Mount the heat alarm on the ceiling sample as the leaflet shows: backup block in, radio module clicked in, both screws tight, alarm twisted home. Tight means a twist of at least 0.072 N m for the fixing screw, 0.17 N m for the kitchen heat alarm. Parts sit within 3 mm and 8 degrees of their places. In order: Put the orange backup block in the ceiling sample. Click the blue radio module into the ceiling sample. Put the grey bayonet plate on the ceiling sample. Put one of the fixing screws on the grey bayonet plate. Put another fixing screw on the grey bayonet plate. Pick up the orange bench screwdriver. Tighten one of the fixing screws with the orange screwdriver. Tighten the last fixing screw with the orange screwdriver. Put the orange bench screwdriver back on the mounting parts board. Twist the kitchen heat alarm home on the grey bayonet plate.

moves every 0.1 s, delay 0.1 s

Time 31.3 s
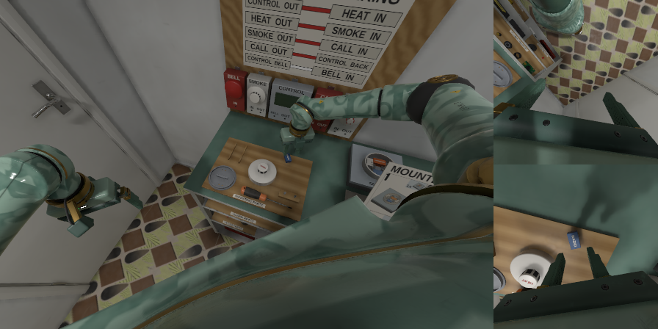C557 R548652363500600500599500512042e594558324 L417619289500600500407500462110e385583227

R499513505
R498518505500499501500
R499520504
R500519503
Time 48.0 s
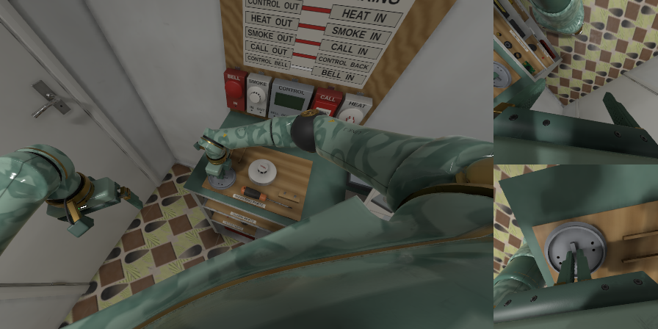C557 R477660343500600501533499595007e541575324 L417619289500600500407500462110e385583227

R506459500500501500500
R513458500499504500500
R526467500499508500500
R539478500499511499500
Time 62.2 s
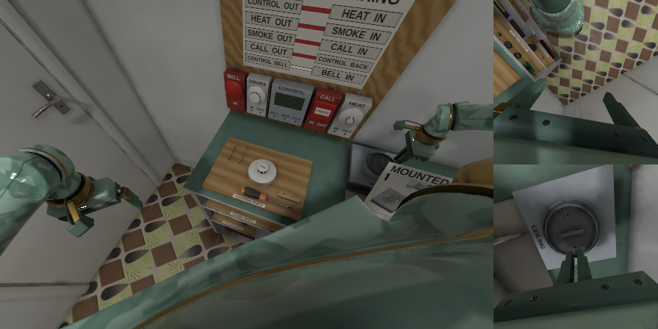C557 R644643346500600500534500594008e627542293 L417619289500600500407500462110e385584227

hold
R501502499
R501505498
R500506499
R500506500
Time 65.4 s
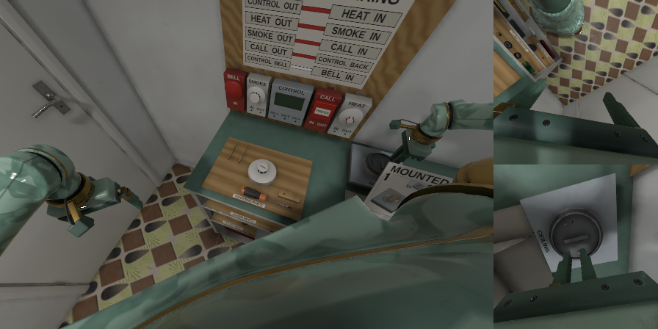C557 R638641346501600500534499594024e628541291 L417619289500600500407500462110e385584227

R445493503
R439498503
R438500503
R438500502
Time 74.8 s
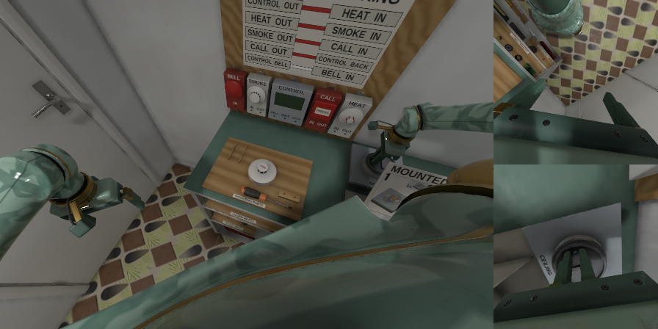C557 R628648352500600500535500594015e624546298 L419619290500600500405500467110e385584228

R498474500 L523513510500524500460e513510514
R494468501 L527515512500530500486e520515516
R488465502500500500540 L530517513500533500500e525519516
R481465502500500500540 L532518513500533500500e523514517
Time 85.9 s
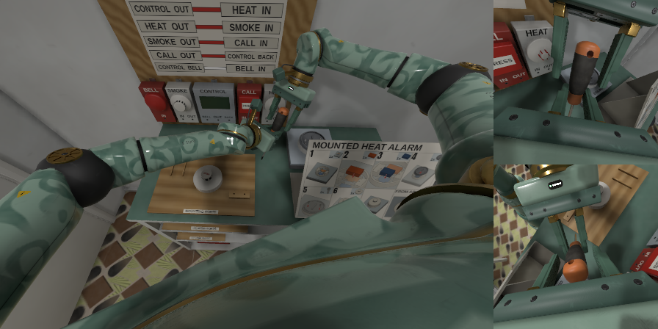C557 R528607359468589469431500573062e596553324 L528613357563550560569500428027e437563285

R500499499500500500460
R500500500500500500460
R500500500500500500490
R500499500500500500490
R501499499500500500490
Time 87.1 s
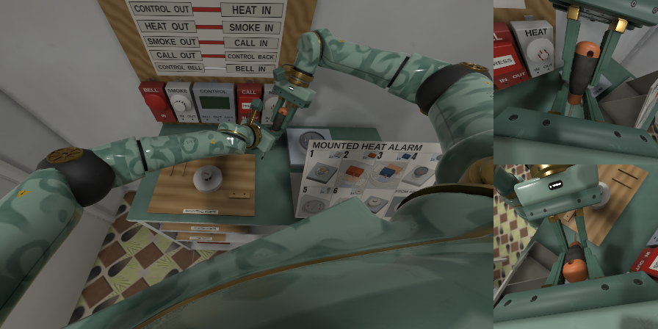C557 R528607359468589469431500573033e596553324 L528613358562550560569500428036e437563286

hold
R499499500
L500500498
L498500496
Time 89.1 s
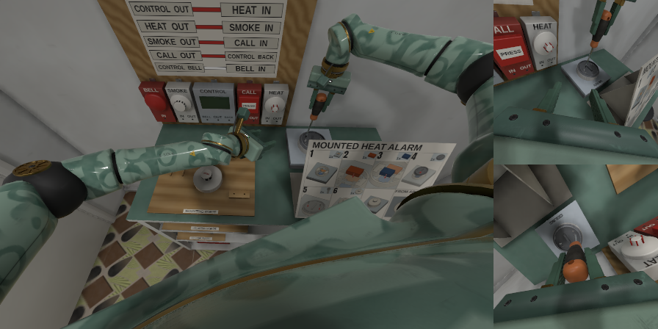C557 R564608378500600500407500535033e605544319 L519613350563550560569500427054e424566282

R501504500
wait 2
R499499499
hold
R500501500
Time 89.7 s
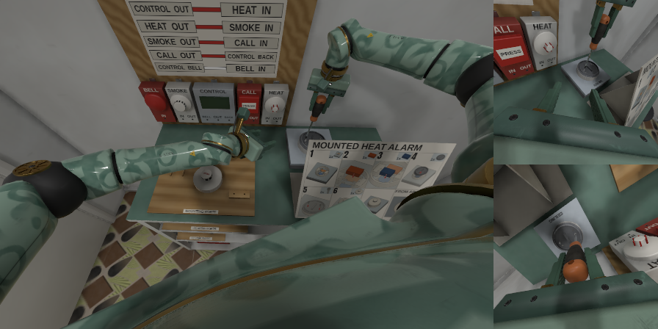C557 R565610379500600500406500535033e605545319 L519613350563550560569500427054e425566282

R501503500
R501504500
R501504500
R501504500
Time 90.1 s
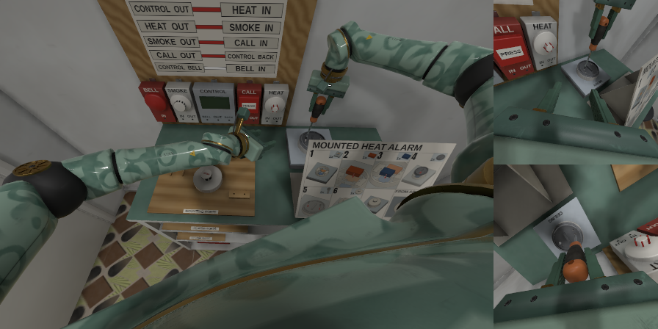C557 R565611379500600500406500535033e605545319 L519613350563550560569500427054e425566282

R501504500
R501503500
R500503500
R500504500
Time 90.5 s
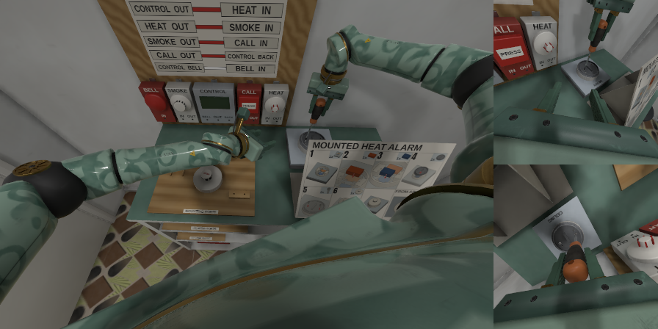C557 R566613379500600500406500535033e605546319 L519613350563550560569500427054e425566282

R501504500
R500499499
hold
hold
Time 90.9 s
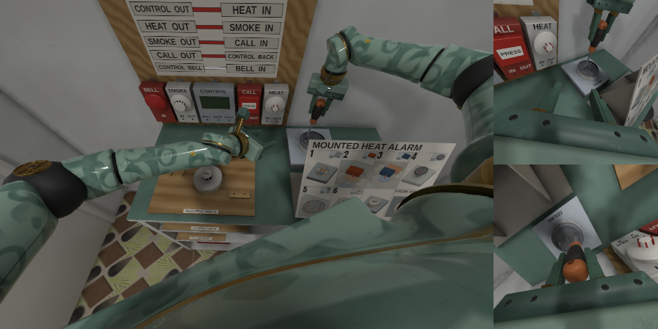C557 R566613379500600500406500535033e605546319 L519613350563550560569500427054e425566282

hold
hold
hold
R501501500
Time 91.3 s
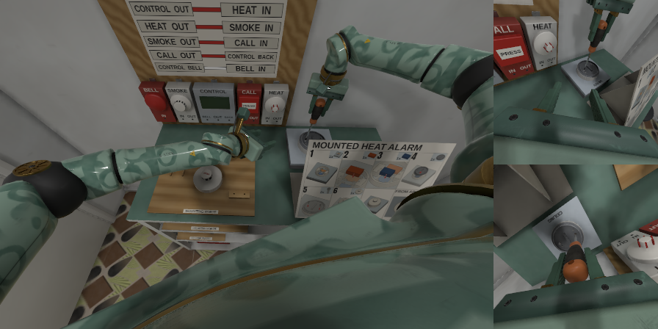C557 R566613379500600500406500535033e605546319 L519613350563550560569500427054e425566282

hold
R500502499
hold
hold
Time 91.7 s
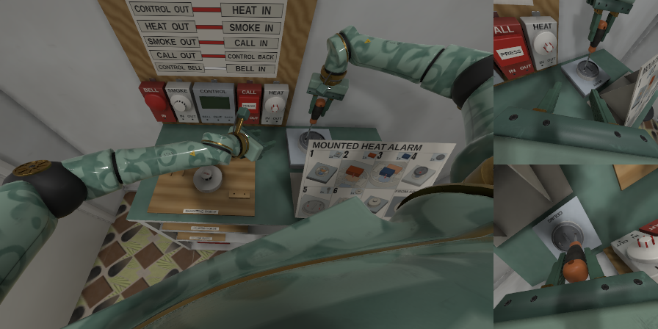C557 R566613379500600501406500535033e605546320 L519613350563550560569500427054e425566282

hold
R500502500499525499500
R500502501499549499500
R501502500500559499500
R501502500500560499500
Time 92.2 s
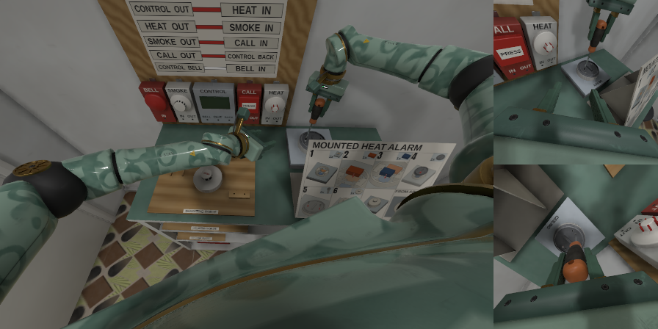C557 R566613379500600500424501565033e604547320 L519613350563550560569500427054e425566282

R501502500500560499500
R500502500500560499500
R500503499501560499500
R500503499501560499500
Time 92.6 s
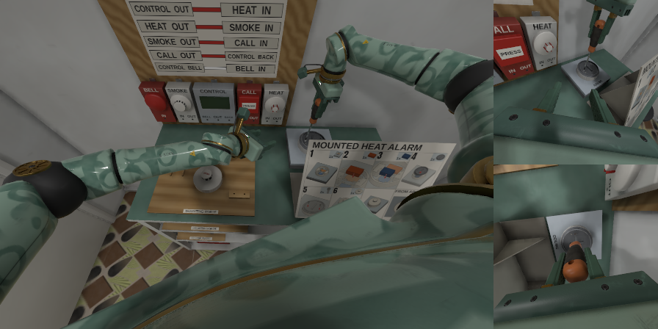C557 R566613380500600499503501600033e604549320 L519613350563550560569500427054e425566282

R500503500500560500500
R500503501500561500500
R500503500500560499500
R500503500501560499500
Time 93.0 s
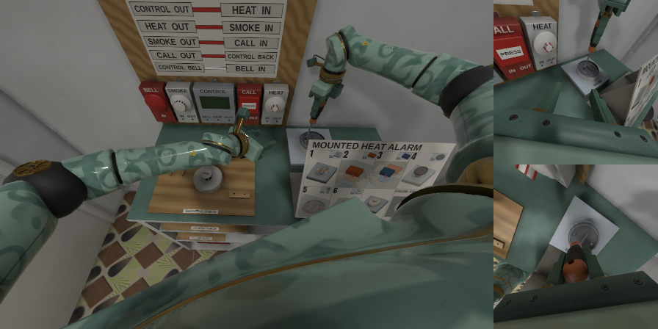C557 R566613380500600499580500560033e604551319 L519613350563550560569500427054e425566282

R500503500501560499500
R500503500501560500500
R500503500501560500500
R500503501501560500500
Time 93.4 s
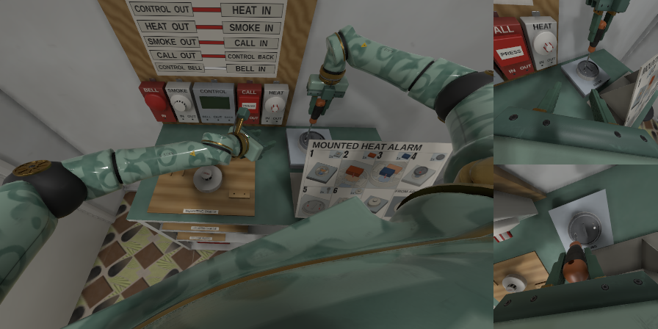C557 R566613380500600499594499466033e604555319 L519613350563550560569500427054e425566282

R500503501501560499500
R500503501501560499500
R501503500501561499500
R501503500501561499500
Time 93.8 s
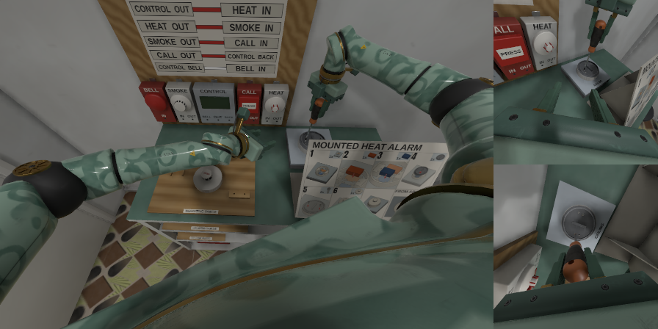C557 R566613380501600499532499405033e603558318 L519613350563550560569500427054e425566282

R501503500501560499500
R501503500501556499500
R501503500501536499500
hold
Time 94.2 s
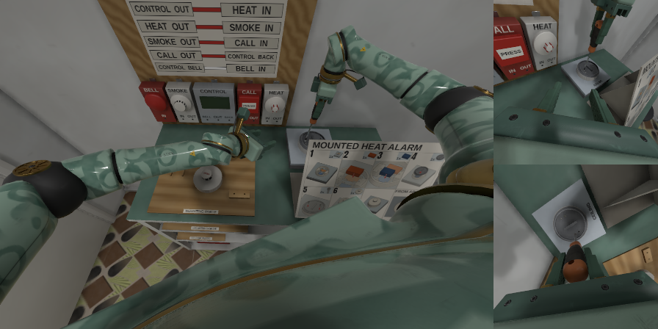C557 R566613379500600499452499412033e602561318 L519613350563550560569500427054e425566282

hold
hold
R501497500
R500493499500496500500
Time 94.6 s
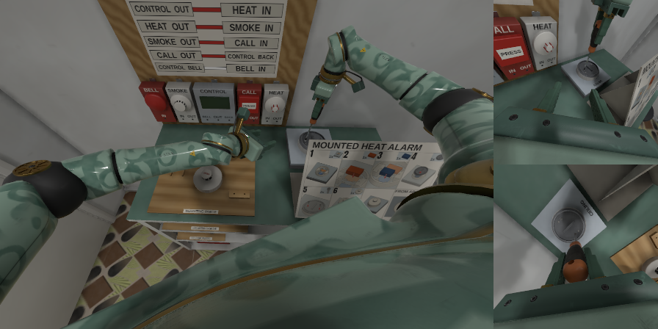C557 R566613379500600499448499415033e602561318 L519613350563550560569500427054e425566282

R500492499500476500500
R500496499500453501500
R501499500500443501500
R501499501500441501500
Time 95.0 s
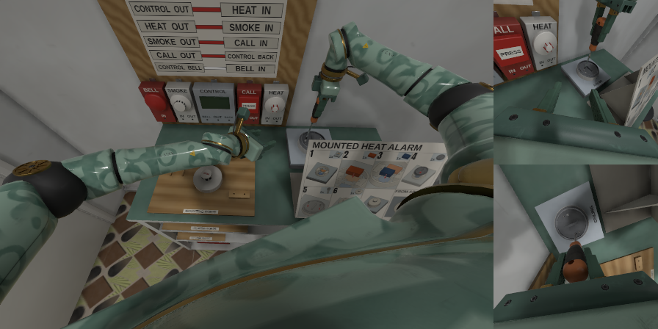C557 R566611379500600499503499400033e604557318 L519613350563550560569500427054e425566282

R500499501500441501500
R500499500500441501500
R500499499500441501500
R500499499500441501500
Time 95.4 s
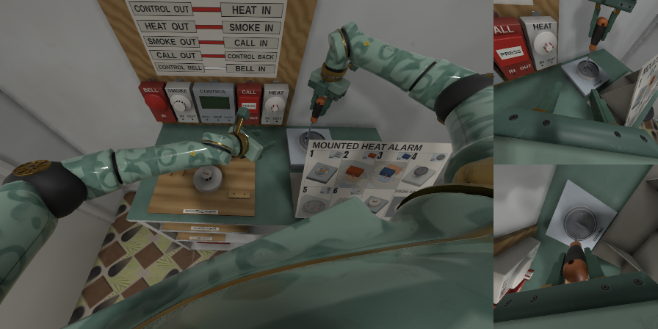C557 R566611379500600499572499431033e604554318 L519613350563550560569500427054e425566282

R499500500500441501500
R499500500500441501500
R499499500500440501500
R500499500500441501500
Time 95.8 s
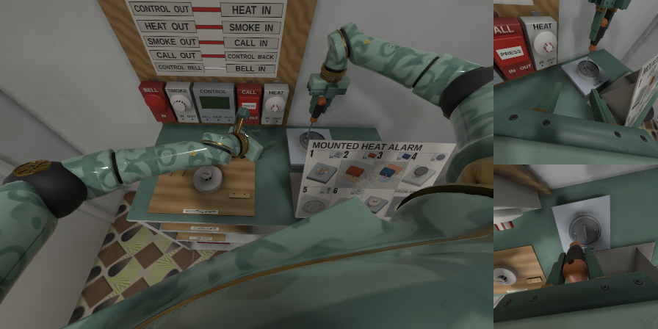C557 R566612380500600499599500513033e604552319 L519613350563550560569500427054e425566282

R500500499500441501500
R500500499500441501500
R499499500500440501500
R500499499499441501500
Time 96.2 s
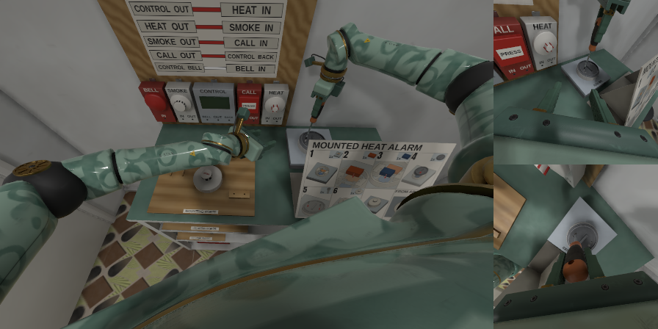C557 R566612380500600500542500591033e604548319 L519613350563550560569500427054e424566282

R500499499499441501500
R500499499500440501500
R500500499500440501500
R500499499500441501500
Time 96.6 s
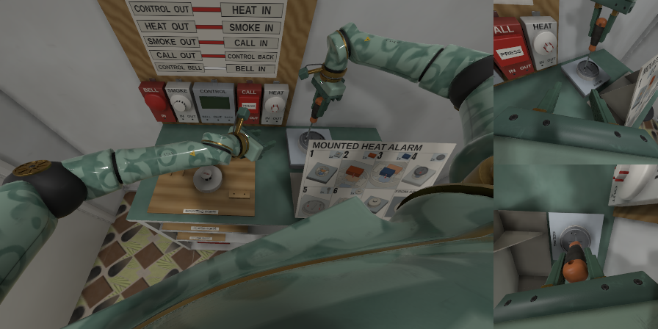C557 R566612379500600500466500594033e605547320 L519613350563550560569500427054e425566282

R500499499499441501500
R500500499500444501500
R499504499500465500500
R500506499
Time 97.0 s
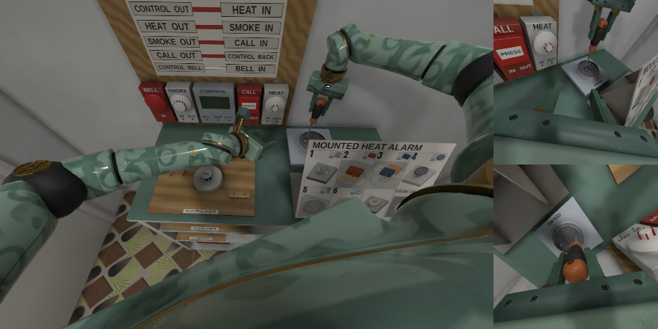C557 R566612379500600500408500539033e605545320 L519613350563550560569500427054e425566282

R500504500500498500500
hold
hold
R500502500500525499500
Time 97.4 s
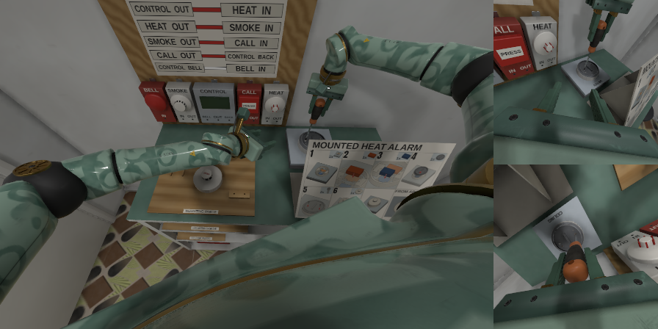C557 R566613379500600500406500535033e604545320 L519613350563550560569500427054e425566282

R500502500500550499500
R501502500500560499500
R501502500500561499500
R501503500500561499500
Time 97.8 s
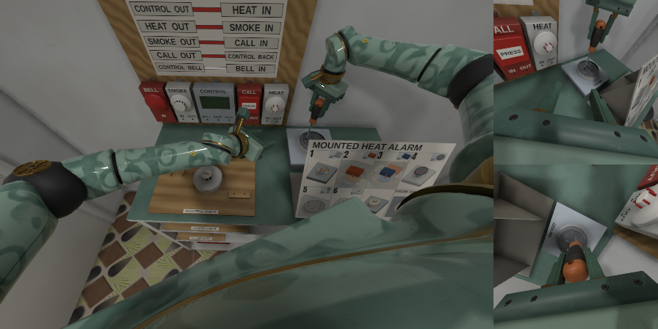C557 R566613380500600499450501586033e604546320 L519613350563550560569500427054e425566282

R500503499501561499500
R500503499501560499500
R501503500500558500500
R501503500500544500500
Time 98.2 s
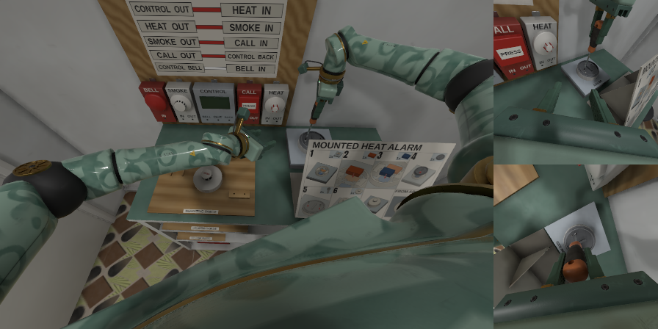C557 R566613380500600499544501590033e604549320 L519613350563550560569500427054e425566282

R500503500500529500500
R500503500500522500500
R500503500500521500500
R500503500501521500500
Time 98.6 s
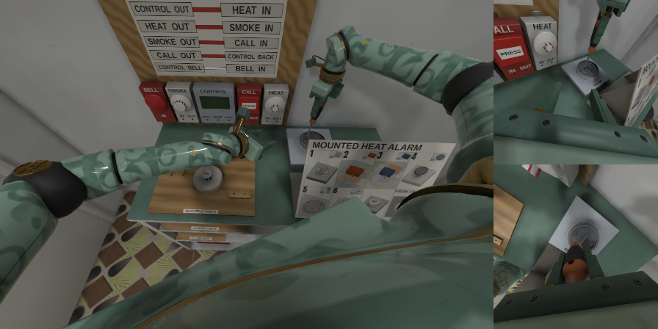C557 R566613380500600499574500567033e604550320 L519613350563550560569500427054e425566282

R500503500501523500500
R501503500500537499500
R501503500500552499500
R501503500501559499500
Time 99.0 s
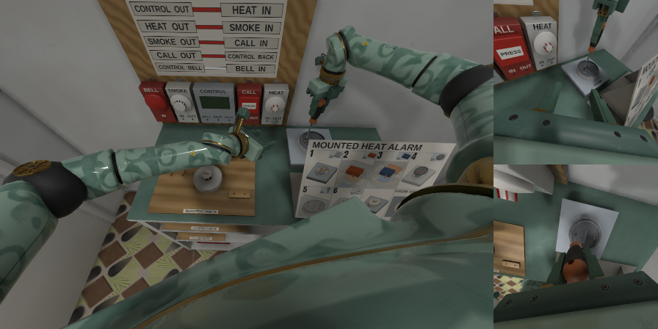C557 R566613380500600499595500531033e604551320 L519613350563550560569500427054e425566282

R501503499501561499500
R501503500501561499500
R501503500500560499500
R500503500500560499500
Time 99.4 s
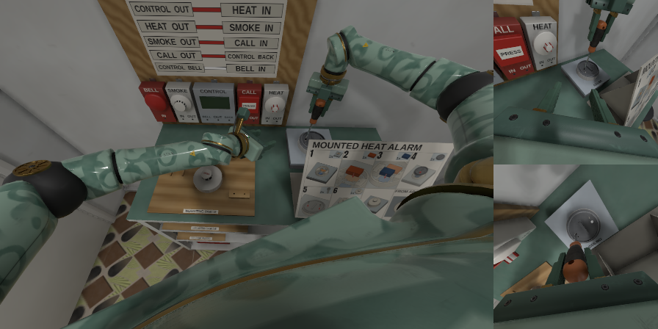C557 R566613380500600499584500445033e604553319 L519613350563550560569500427054e425566282

R500503499501561499500
R501503499501561499500
R501503500500561499500
R500503500500560499500
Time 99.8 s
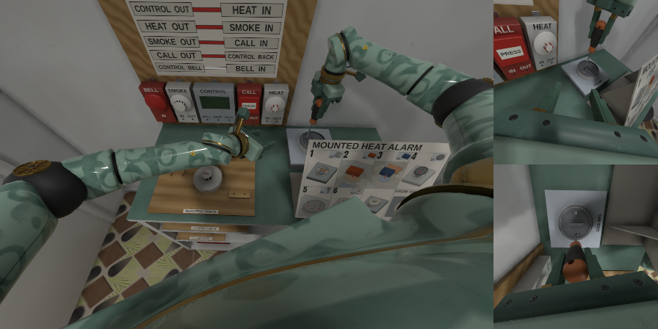C557 R566613379500600500510500401033e604556318 L519613350563550560569500427054e425566282

R500502499500557499500
R501497499500536499500
R501493500500510500500
R501493500500479500500
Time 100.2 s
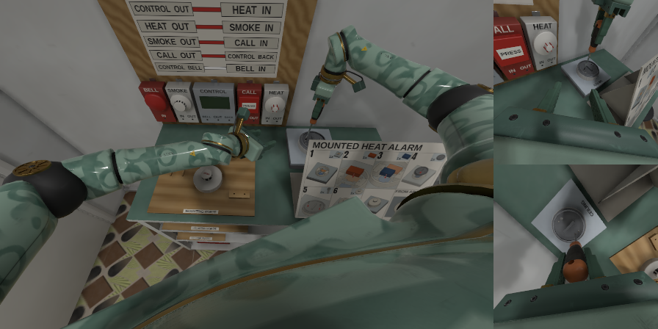C557 R566613379500600499449500414033e603559317 L519613350563550560569500427054e425566282

R500496499500453501500
R500499500500443501500
R500499500500441501500
R500499500500441501500
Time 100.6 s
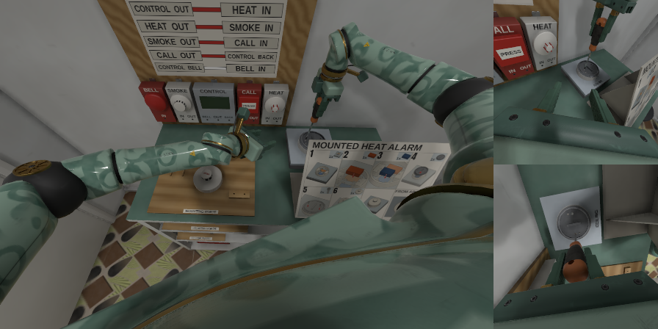C557 R566612379500600499514499401033e604556318 L519613350563550560569500427054e425566282

R500499500500441501500
R500500500500441501500
R500500500500440501500
R499499500500441501500
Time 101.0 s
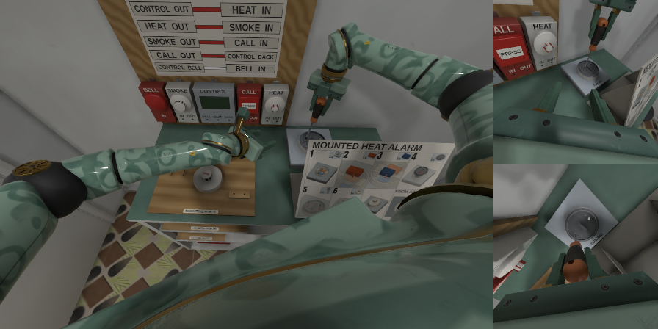C557 R566612380500600499591500459033e604552319 L519613350563550560569500427054e425566282

R499499500500441501500
R500500500500441501500
R500500500500440501500
R499499499500441501500
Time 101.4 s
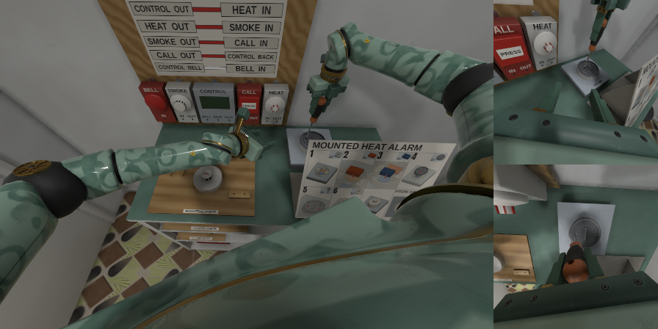C557 R566612380500600499594500534033e604550319 L519613350563550560569500427054e425566282

R499499499500441501500
R500499499500441501500
R500500499500440501500
R500499499500440501500
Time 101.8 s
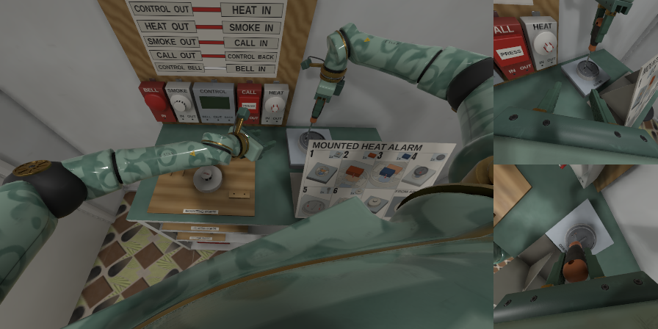C557 R566612380500600500521500598033e605547320 L519613350563550560569500427054e425566282

R500499499499441501500
R499499499499441501500
R499500499500441501500
R500500499500441501500
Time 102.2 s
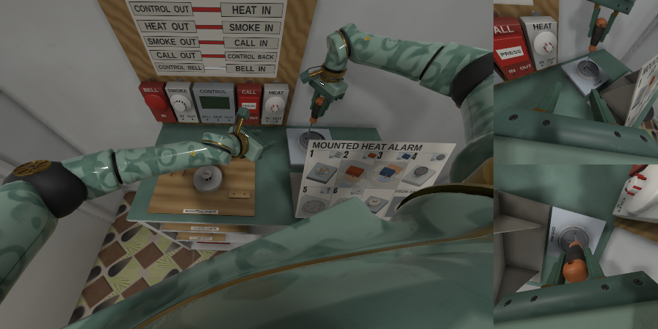C557 R565612379500600499447501585033e604546320 L519613350563550560569500427054e425566282

R501500499500444500500
R501503499500465500500
R500506499500487500500
hold
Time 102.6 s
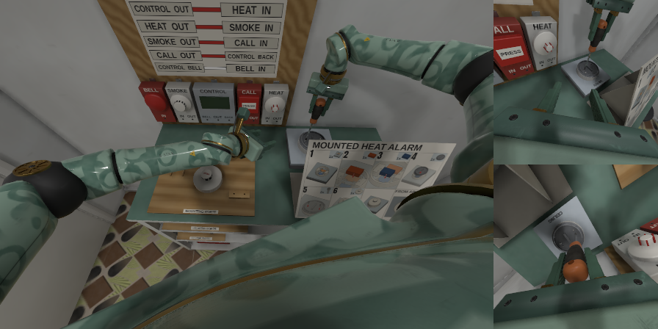C557 R566613379500600500407500536033e605544320 L519613350563550560569500427054e425566282

R500502499
hold
hold
R501503500500525500500
R500503500500550499500
